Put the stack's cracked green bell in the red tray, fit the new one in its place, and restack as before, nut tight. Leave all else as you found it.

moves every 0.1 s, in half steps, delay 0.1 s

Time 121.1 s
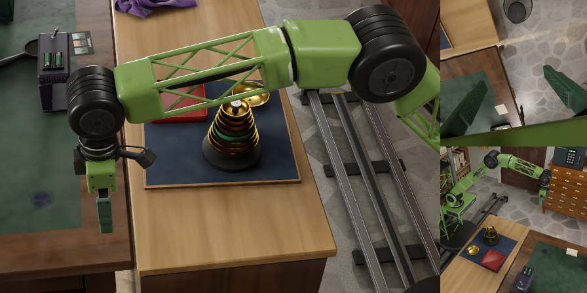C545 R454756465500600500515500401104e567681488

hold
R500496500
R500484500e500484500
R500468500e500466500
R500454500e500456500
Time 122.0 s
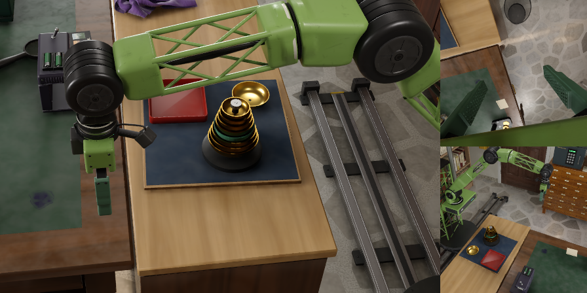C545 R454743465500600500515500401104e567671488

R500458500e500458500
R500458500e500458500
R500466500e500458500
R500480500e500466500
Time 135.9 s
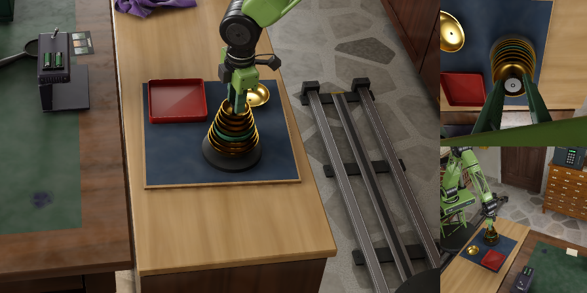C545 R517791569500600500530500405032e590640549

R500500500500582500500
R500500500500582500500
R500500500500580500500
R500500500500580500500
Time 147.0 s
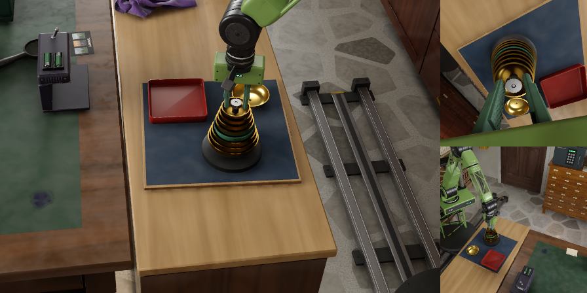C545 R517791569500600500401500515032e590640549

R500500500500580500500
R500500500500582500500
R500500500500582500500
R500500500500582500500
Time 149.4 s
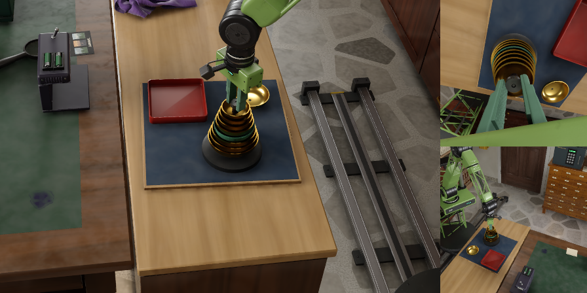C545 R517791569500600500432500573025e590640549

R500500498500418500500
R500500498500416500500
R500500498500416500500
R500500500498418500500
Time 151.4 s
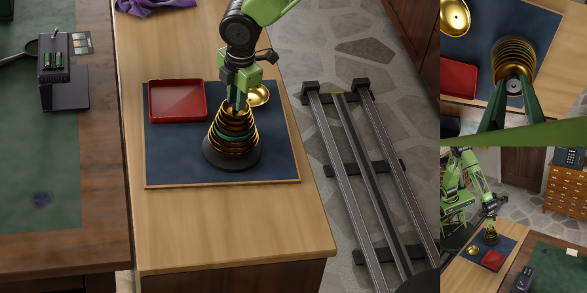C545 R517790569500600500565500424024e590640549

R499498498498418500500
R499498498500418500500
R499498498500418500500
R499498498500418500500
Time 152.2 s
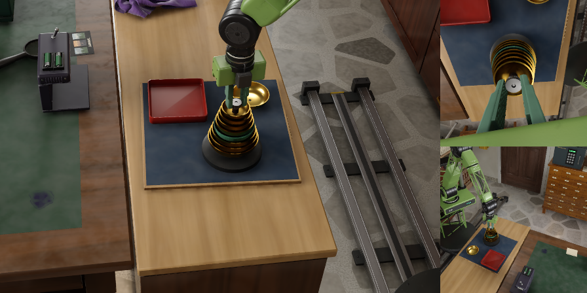C545 R517790569500600500593500536024e590640549

R500498498500418500500
R500498498500430500500
R500496498500448500500
R500494498500470500500
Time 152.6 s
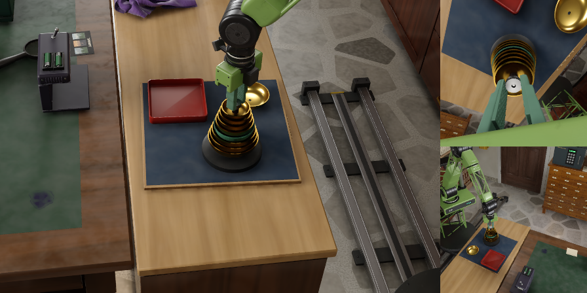C545 R517790569500600500560500580024e590640549

R500494498500488500500
hold
hold
R500500500500500500500
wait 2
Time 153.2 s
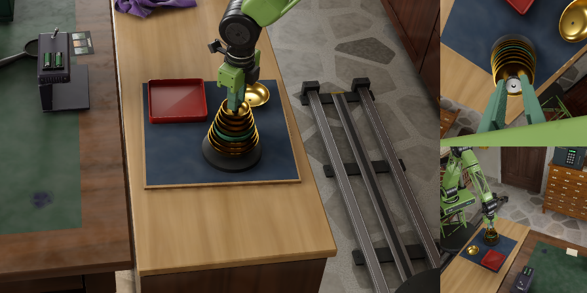C545 R517790569500600500552500585024e590640549

hold
R500500500500500500508
hold
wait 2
R500500500500502500500
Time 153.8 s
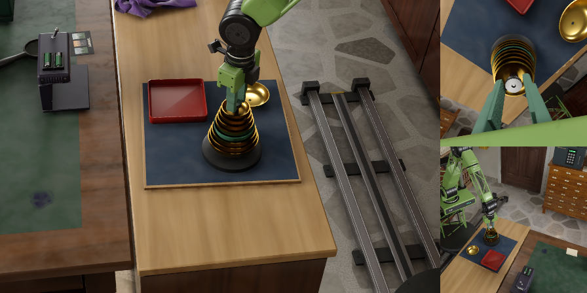C545 R517790569500600500552500585032e590640549

R500500498500516500500
R500500498500532500500
R500498498500554500500
R500498500500572500500
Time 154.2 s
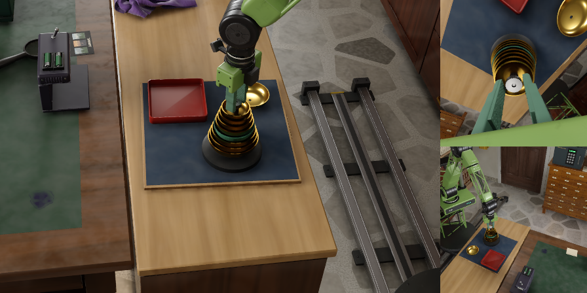C545 R517790569500600500562500579032e590640549

R500500500500580500500
R500502500500580500500
R500500500500580500500
R500500500500582500500
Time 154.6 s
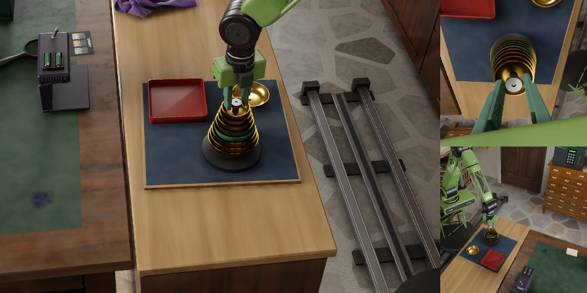C545 R517790569500600500595500532032e590640549

R500500500500582500500
R500500500500582500500
R500500500500580500500
R500500500500580500500
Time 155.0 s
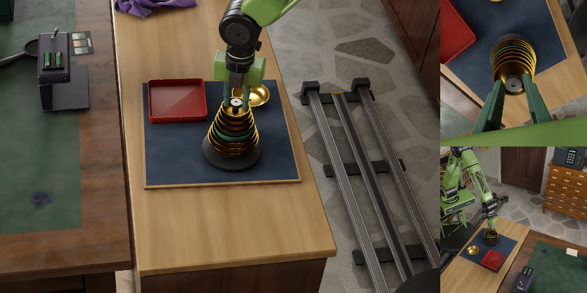C545 R517790569500600500596500471032e590640549

R500500500500582500500
R500500500500582500500
R500500500500580500500
R500500500500580500500
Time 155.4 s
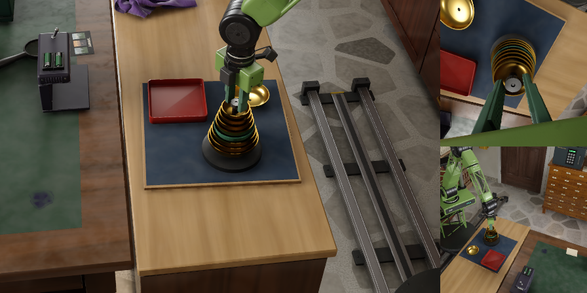C545 R517790569500600500561500421032e590640549

R500500500500582500500
R500500500500582500500
R500500500500582500500
R500500500500580500500
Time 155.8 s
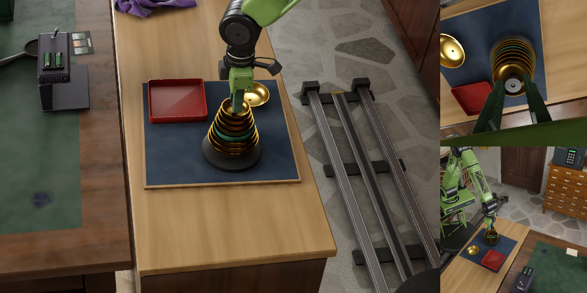C545 R517790569500600500504500400032e590640549

R500500500500580500500
R500500500500582500500
R500500500500582500500
R500500500500580500500
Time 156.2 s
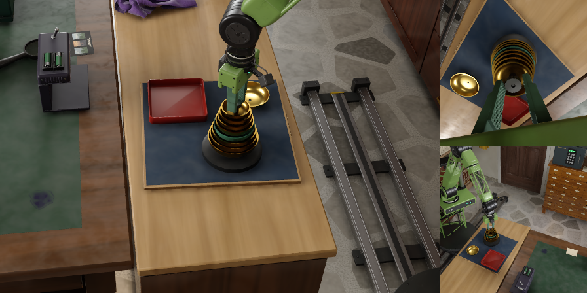C545 R517790569500600500446500416032e590640549

R500500500500580500500
R500500500500582500500
R500500500500582500500
R500500500500582500500
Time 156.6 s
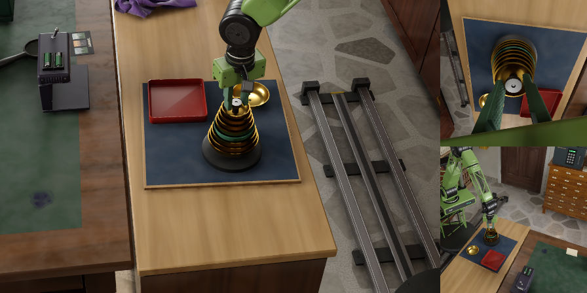C545 R517790569500600500407500463032e590640549

R500500500500580500500
R500500500500580500500
R500500500500582500500
R500500500500582500500
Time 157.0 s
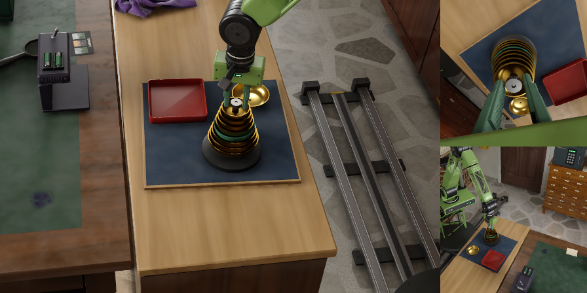C545 R517790569500600500403500523032e590640549

R500500500500582500500
R500500500500580500500
R500500500500580500500
R500500500500582500500
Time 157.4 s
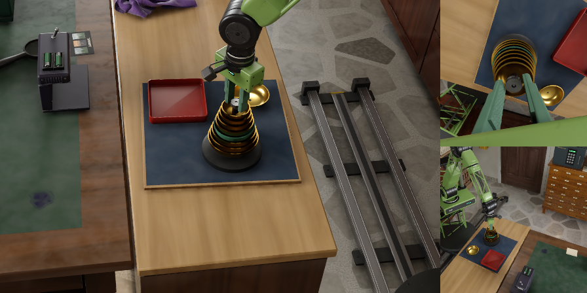C545 R517790569500600500434500575032e590640549

R500500500500580500500
R500500500500566500500
R500500500500548500500
R500500500500526500500
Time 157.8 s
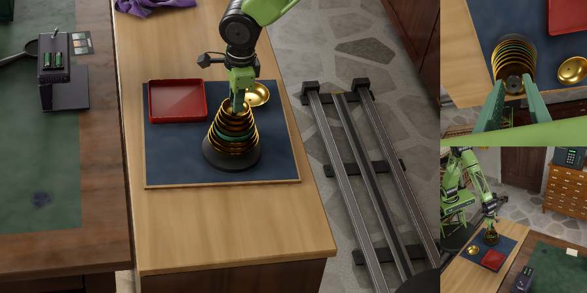C545 R517790569500600500486500599032e590640549

hold
hold
R500500500500500500489
hold
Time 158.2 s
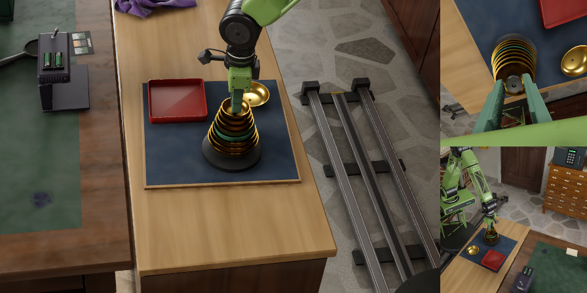C545 R517790569500600500497500600032e590640549

hold
hold
hold
R500498498500488500500
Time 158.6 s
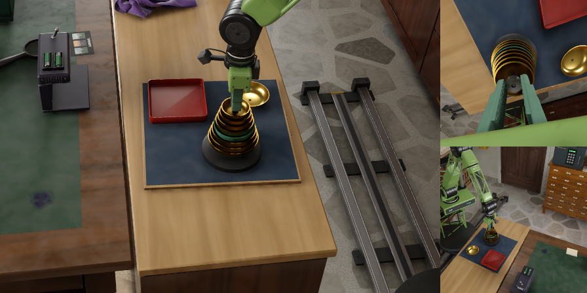C545 R517790569500600500498500600025e590640549

R500498498500470500500
R500498498500448500500
R500498498500430500500
R500498498500420500500
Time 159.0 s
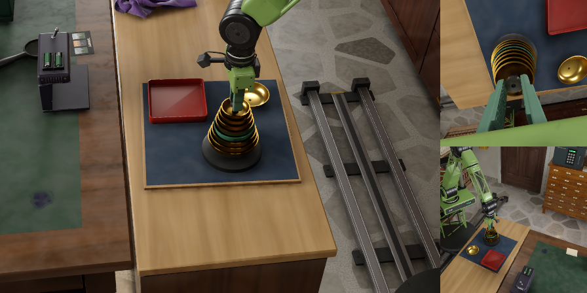C545 R517790569500600500476500597025e590640549

R500498498500418500500
R500498498500418500500
R500498498500418500500
R500498498500416500500
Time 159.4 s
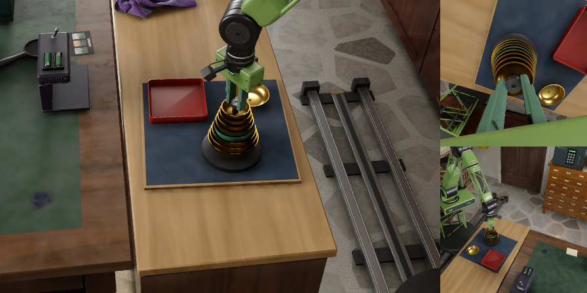C545 R517790569500600500425500567025e590640549

R500498498500416500500
R500498498500418500500
R500498498500418500500
R500498498500416500500
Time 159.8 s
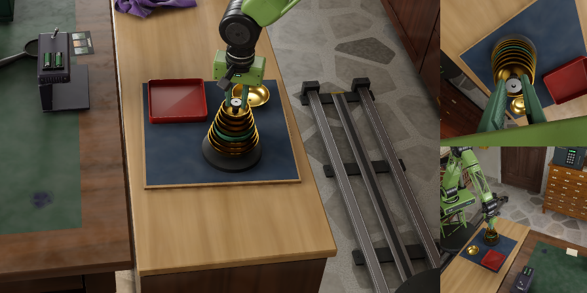C545 R517790569500600500401500511025e590640549

R500498498500416500500
R500500500500418500500
R500500500500418500500
R498498500500418500500
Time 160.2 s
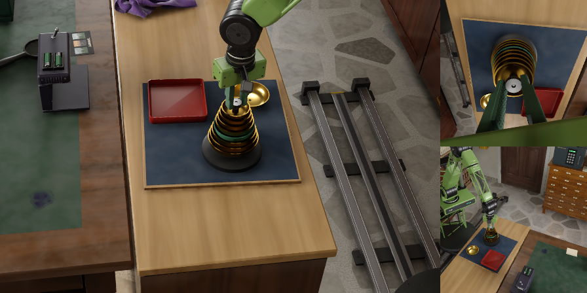C545 R517790569500600500413500451025e590640549

R499498498500418500500
R499498498500418500500
R498498500500418500500
R498498500500418500500
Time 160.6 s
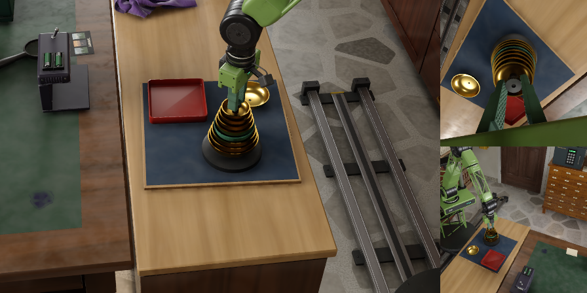C545 R517790569500600500458500409025e590640549

R498498500500418500500
R499500498500418500500
R499500498500420500500
R499500498500420500500
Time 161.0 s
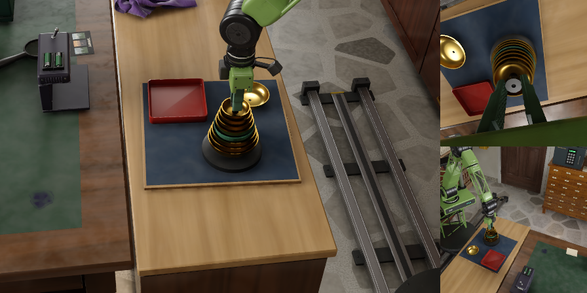C545 R517790569500600500518500402024e590640549

R499500498498418500500
R500498498498418500500
R500498498500418500500
R500498498500418500500
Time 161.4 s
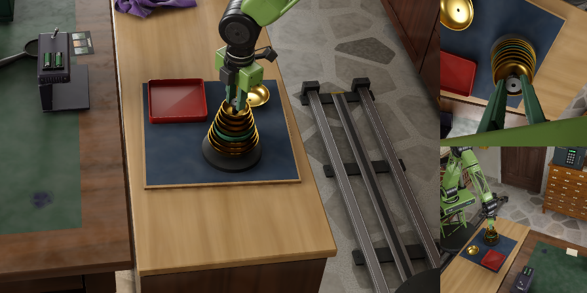C545 R517790569500600500572500430024e590640549

R500498500500420500500
R500498500500420500500
R500498500500418500500
R500498500500418500500
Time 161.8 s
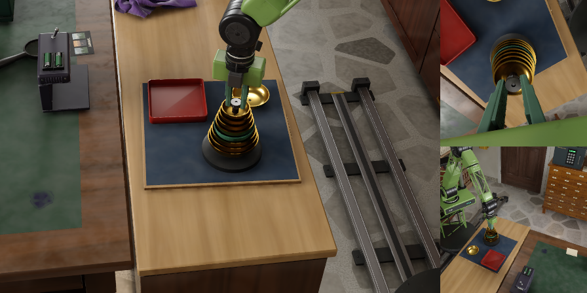C545 R517790569500600500599500484024e590640549

R500498500500418500500
R500498500500418500500
R500498500500420500500
R498498500500420500500
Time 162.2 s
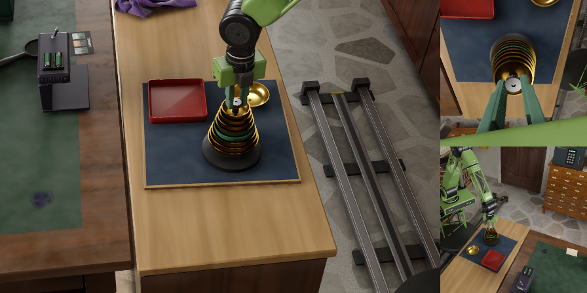C545 R517790569500600500589500545024e590640549

R498498500500432500500
R498496500500450500500
R498494500500472500500
R498494500500490500500
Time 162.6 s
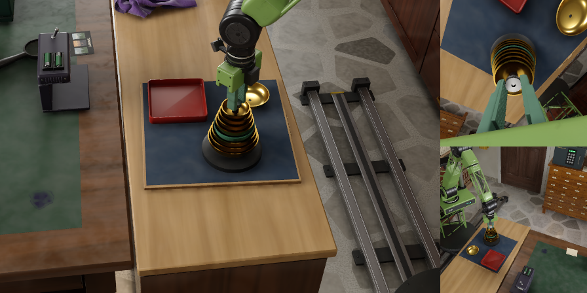C545 R517790569500600500557500582024e590640549

hold
hold
R500500500500500500500
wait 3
R500500500500500500510
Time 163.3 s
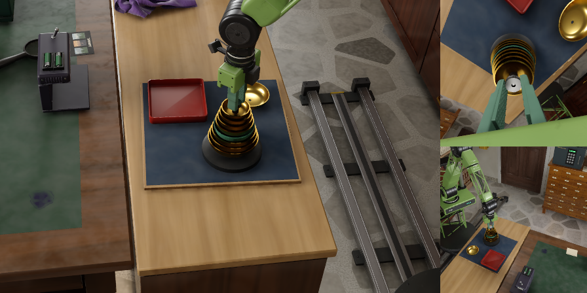C545 R517790569501600500552499585024e590640549

R500500500500500500508
hold
hold
R500500500500504500500
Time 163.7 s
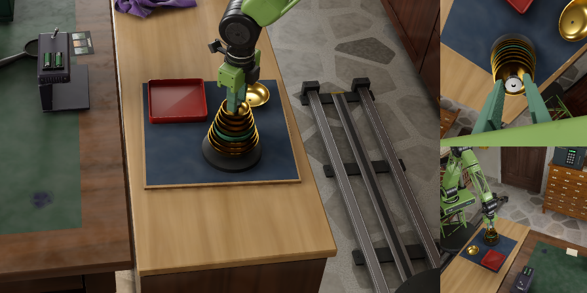C545 R517790569501600500552500585032e590640549

R498500500500516500500
R498500500500532500500
R500500500500554500500
R500498500500574502500
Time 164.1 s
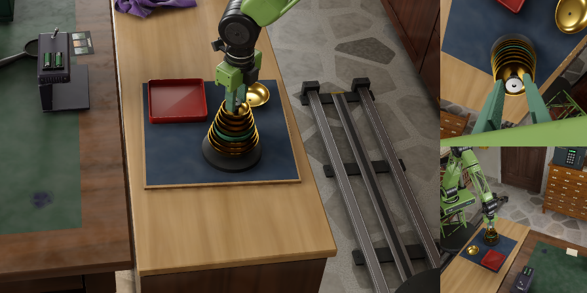C545 R517790569501600500567500575032e590640549

R500498500500580500500
R500500500500580500500
R500502500500582500500
R500500498500582500500
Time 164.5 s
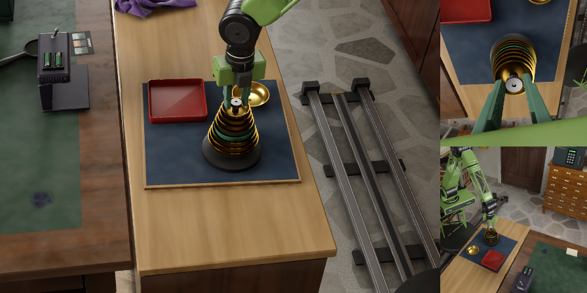C545 R517790569500600500597500524032e590640549

R500500500500582500500
R500500500500580500500
R500500500500580500500
R500500500500582500500
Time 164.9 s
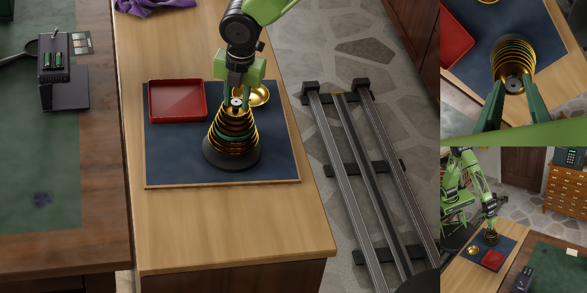C545 R517790569500600500593500463032e590640549

R500500500500582500500
R500500500500582500500
R500500500500580500500
R500500500500580500500
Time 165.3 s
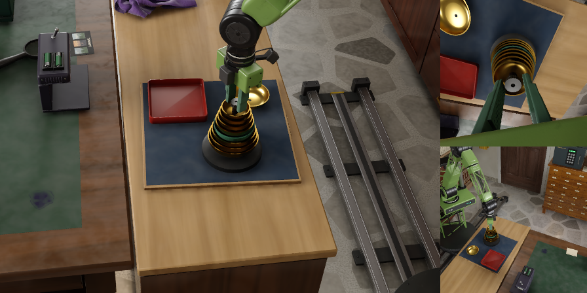C545 R517790569500600500554500416032e590640549

R500500500500582500500
R500500500500582500500
R500500500500580500500
R500500500500580500500
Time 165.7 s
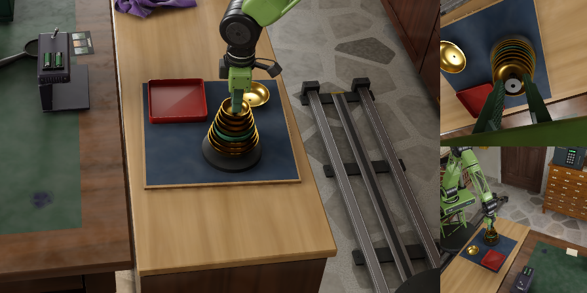C545 R517790569500600500495500400032e590640549

R500500500500582500500
R500500500500582500500
R500500500500582500500
R500500500500580500500
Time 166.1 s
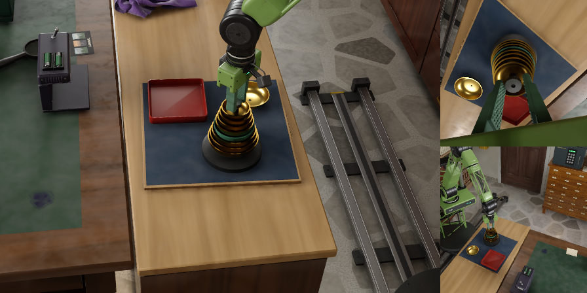C545 R517790569500600500438500421032e590640549

R500500500500580500500
R500500500500582500500
R500500500500582500500
R500500500500580500500
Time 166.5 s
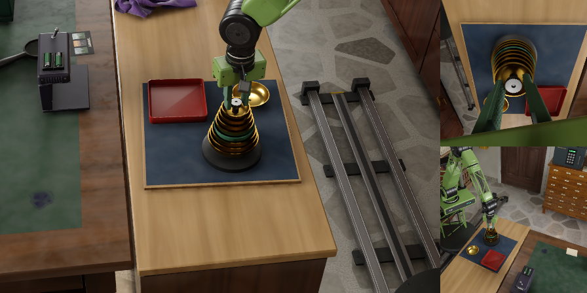C545 R517790569500600500404500472032e590640549

R500500500500580500500
R500500500500582500500
R500500500500582500500
R500500500500582500500
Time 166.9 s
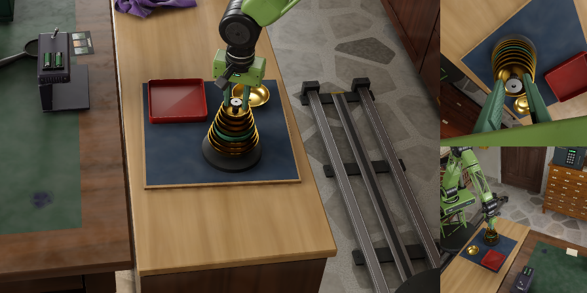C545 R517790569500600500405500532032e590640549

R500500500500580500500
R500500500500580500500
R500500500500582500500
R500500500500582500500
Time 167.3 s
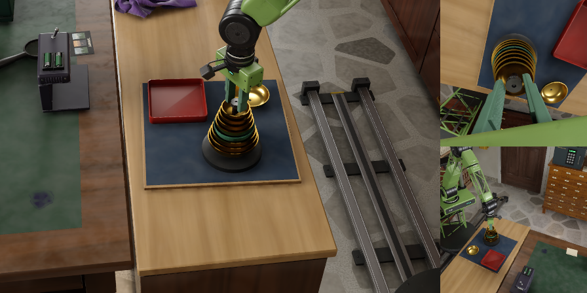C545 R517790569500600500442500581032e590640549

R500500500500578500500
R500500500500564500500
R500500500500546500500
R500500500500524500500
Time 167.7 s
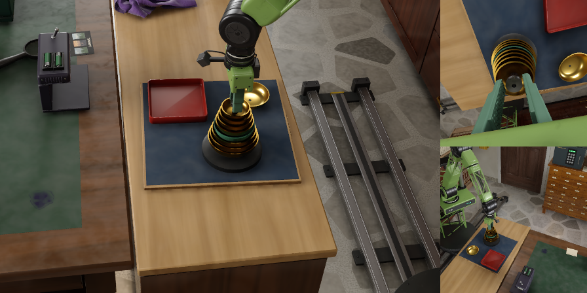C545 R517790569500600500491500600032e590640549

hold
hold
R500500500500500500489
hold
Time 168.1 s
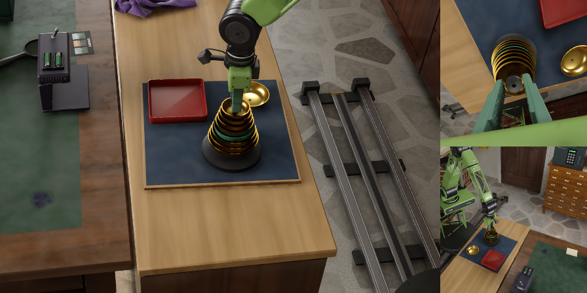C545 R517790569500600500497500600031e590640549

hold
hold
R500498498500498500500
R500498498500486500500
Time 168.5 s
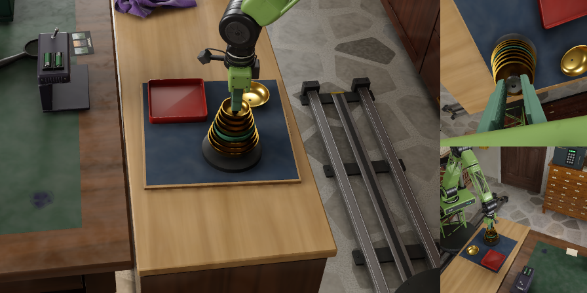C545 R517790569500600500497500600025e590640549

R500498498500470500500
R500498498500448500500
R500498498500428500500
R500498498500418500500
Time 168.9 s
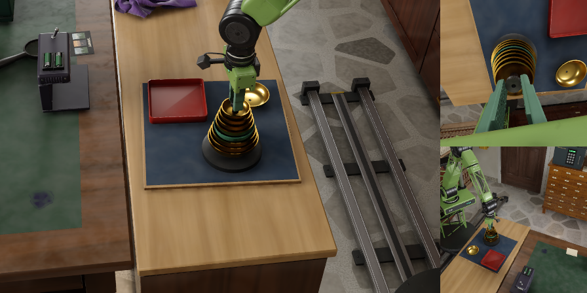C545 R517790569500600500468500595025e590640549

R500498498500418500500
R500498498500418500500
R500498498500416500500
R500498498500416500500
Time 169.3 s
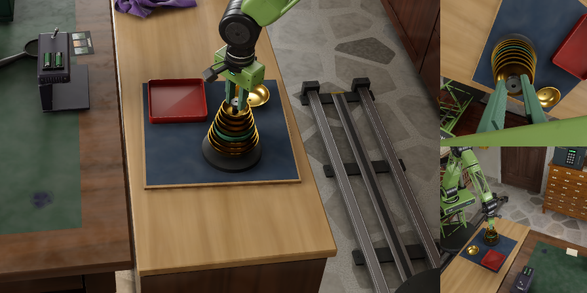C545 R517790569500600500419500559025e590640549

R500498498500418500500
R500498498500418500500
R500498498500416500500
R500498498500416500500
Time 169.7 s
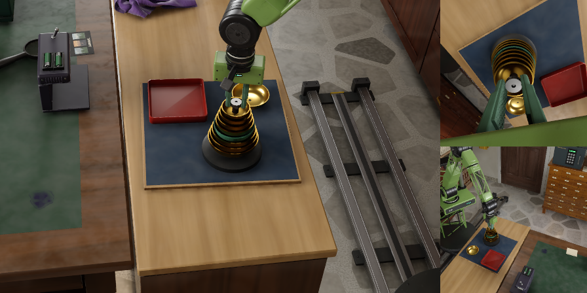C545 R517790569500600500400500502025e590640549

R500498498500418500500
R500498498498418500500
R500498500498416500500
R498498500500418500500
